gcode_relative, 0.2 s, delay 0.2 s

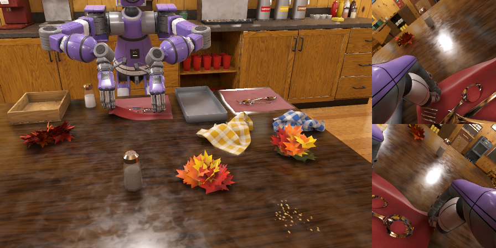R 627 -114 804, 5 0 -100, 100 0 5, 0, tips 15 44 122, 22 56 125, 4 54 124, -13 52 122. L 643 63 781, 5 0 -100, -100 0 -5, 0, tips 14 -43 124, 21 -52 126, 4 -52 125, -12 -50 122. Base. Camera 1770 -12 1258, -88 16 -44, 18 98 0

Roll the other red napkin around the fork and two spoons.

T1 G91 G1 X-1.9 Y0.5 Z3.7
